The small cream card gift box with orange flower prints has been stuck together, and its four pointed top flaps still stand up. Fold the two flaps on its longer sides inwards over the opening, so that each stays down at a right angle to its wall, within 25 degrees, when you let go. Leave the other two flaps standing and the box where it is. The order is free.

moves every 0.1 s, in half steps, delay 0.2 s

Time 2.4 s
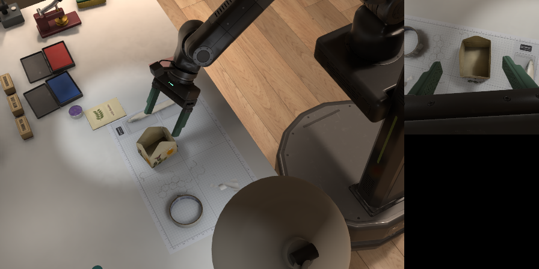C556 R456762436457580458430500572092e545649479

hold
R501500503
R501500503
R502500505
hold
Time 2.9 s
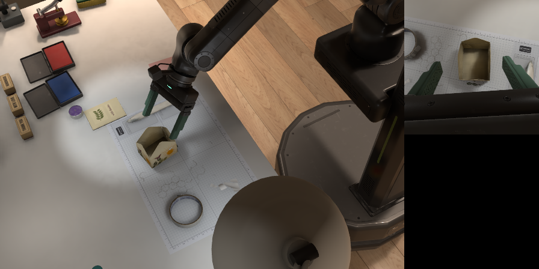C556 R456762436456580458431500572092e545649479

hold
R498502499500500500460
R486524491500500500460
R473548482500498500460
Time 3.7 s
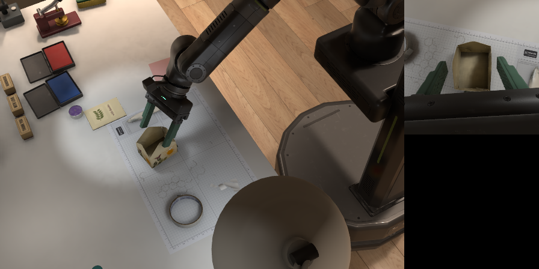C556 R451770433457580458430500571065e538655476

R501504503
R502504501501500503500
R505508498507500505500
R508510495510500508500
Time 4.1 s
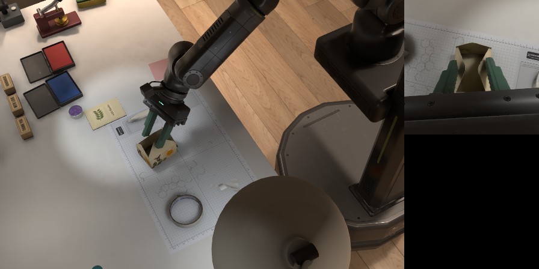C556 R450773432457580458430500571043e537658475

R509514493510502508500
R510514491508500507500
R507514492
R506510496501500503500
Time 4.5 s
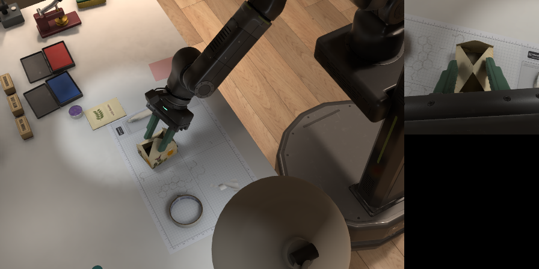C556 R451776431453581464431492572043e538659470

R502506501
hold
hold
hold
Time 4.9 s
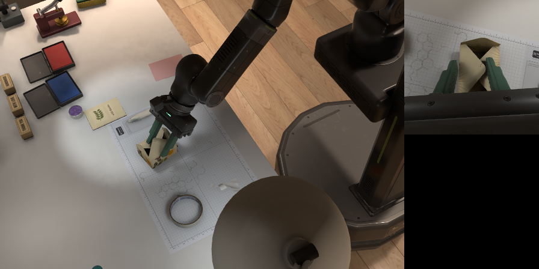C556 R452778430452580465431489571043e538660469

hold
hold
R502496501
hold
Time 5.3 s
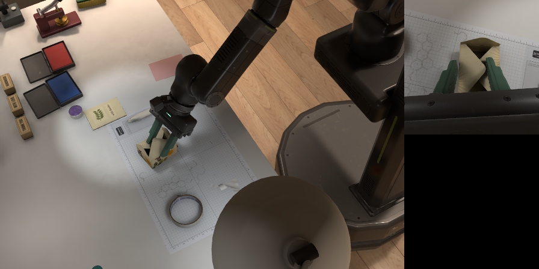C556 R452778430452580465431489571043e538660469

hold
hold
hold
hold
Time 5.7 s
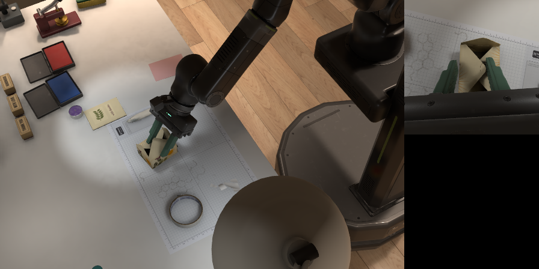C556 R452778429452580465431489571043e538660469

hold
hold
hold
hold
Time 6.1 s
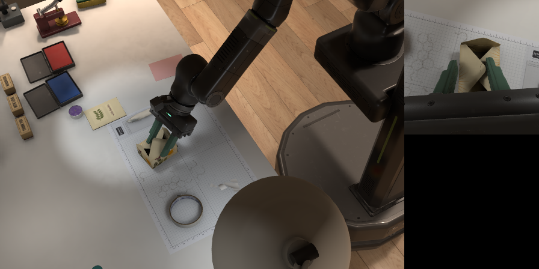C556 R452778429452580465431489571043e538660469

hold
hold
hold
hold
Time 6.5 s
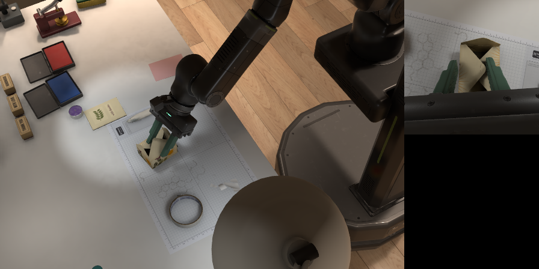C556 R452778429452580465431489571043e538660469

R498492506490500492516
R495486507479498482500
R494482506473498480500
R493484508471498479500
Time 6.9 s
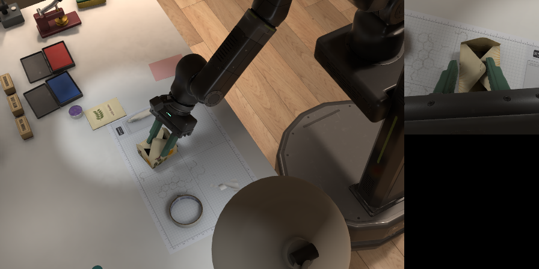C556 R452777430455580461430495572043e536659472

R492488510471498479500
R491492514473498480500
R491496514474500478500
R491500514475500480500
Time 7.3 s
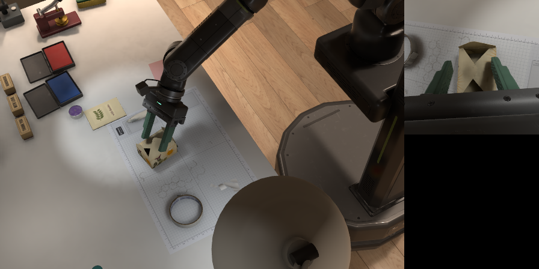C556 R450775432467577445431520569059e531661481

R495506509485500488500
R501514503
R503516499498500499500
R501516503
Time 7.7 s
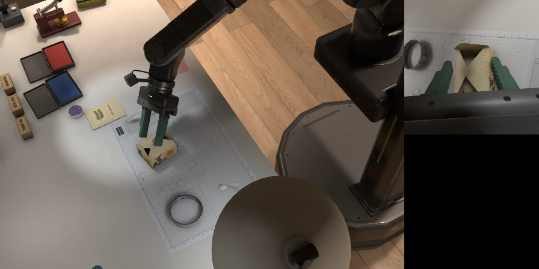C556 R448776434476572435434537565059e526664485

R497514508
R495510509
R497506508
hold
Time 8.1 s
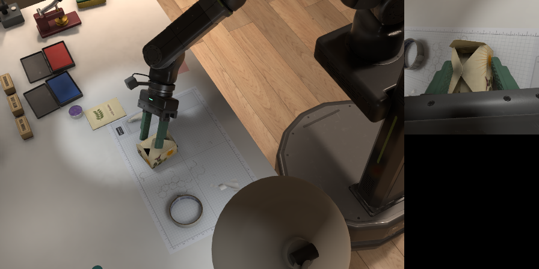C556 R448779434476572434434538565059e524667485

hold
hold
hold
hold
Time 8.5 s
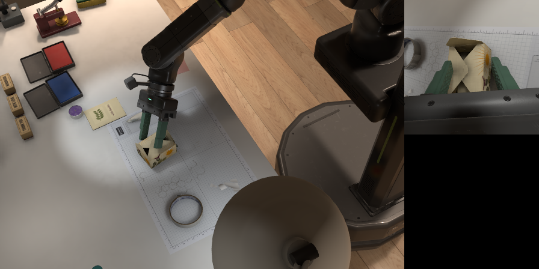C556 R448780435476572434434538565059e523667485

hold
hold
hold
hold
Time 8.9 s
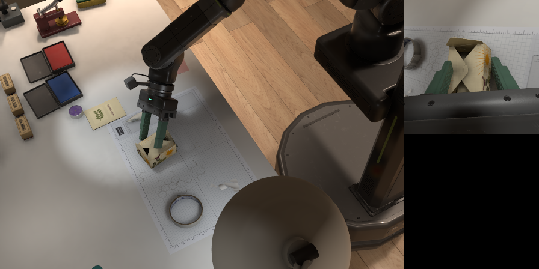C556 R448780435476572434434538565059e523667485

hold
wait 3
R505482510502502501540
R514464520505504504540
R529440525511504510540
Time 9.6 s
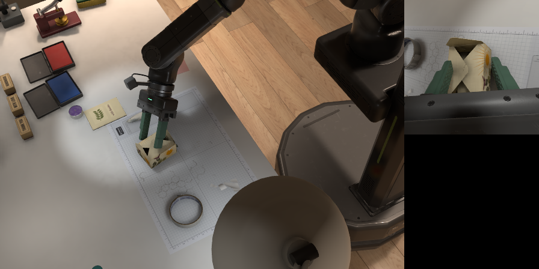C556 R448780435476572434434538565059e524667485

R545428527518500515540
R556420527524500517530
R560422528525500518500
R553432524522500516500
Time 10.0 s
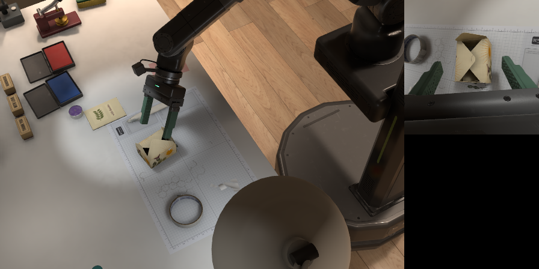C556 R455767440469575442433525569099e539651487

R542448519517500512500
R524474511510500508500
hold
R499500502
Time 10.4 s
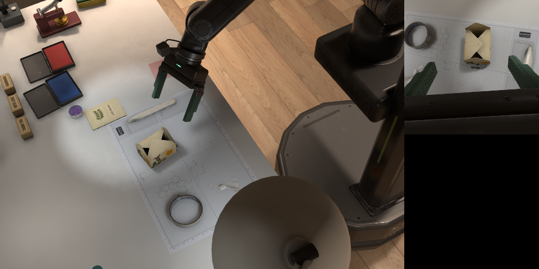C556 R465754445460579453431508572110e553641488

R499498502
hold
hold
hold
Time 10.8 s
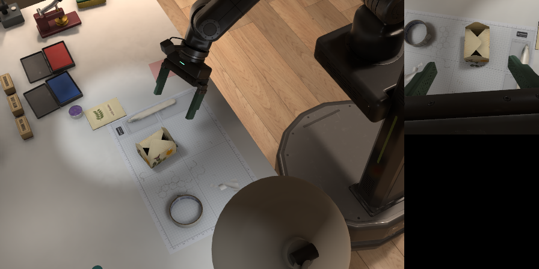C556 R465753445460579454431507572110e553641488

hold
hold
hold
hold
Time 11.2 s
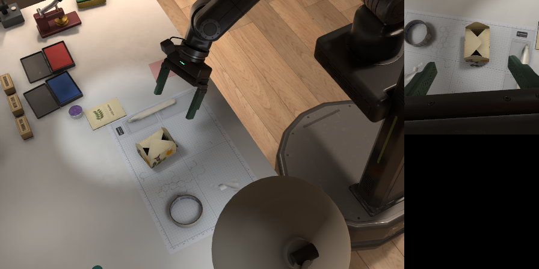C556 R465753445460579454431507572110e553641488

hold
hold
hold
hold
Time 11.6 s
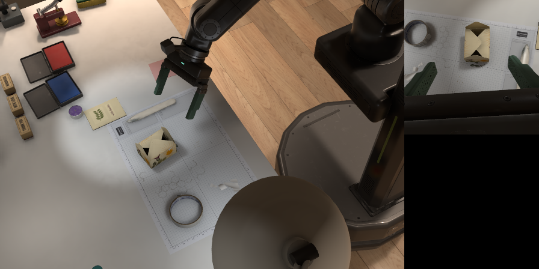C556 R465753445460579454431507572110e553641488

done
